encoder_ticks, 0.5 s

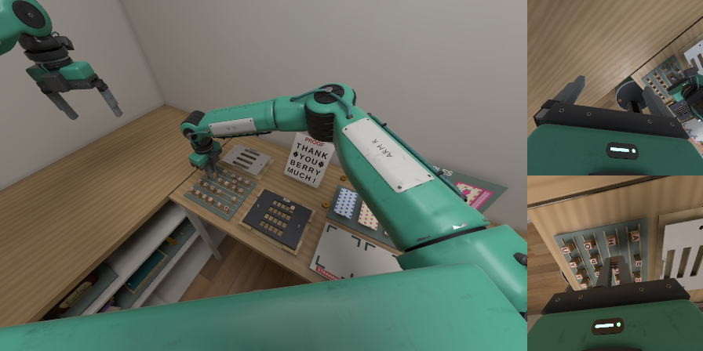R joints 94 -5 -108 68 -79 74 17, 607 137 49, 0 0 -100, 81 -59 0, 13. L joints 116 53 -104 80 104 -100 27, 645 413 298, 0 0 -100, 0 -100 0, 110. Torso joints 641. Camera 134 -6 562, 64 -8 -76, -12 -99 0
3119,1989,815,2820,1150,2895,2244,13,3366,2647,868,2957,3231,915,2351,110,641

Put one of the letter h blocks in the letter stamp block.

3190,2140,809,3074,1145,2879,2335,8,3366,2647,868,2956,3231,915,2350,110,641
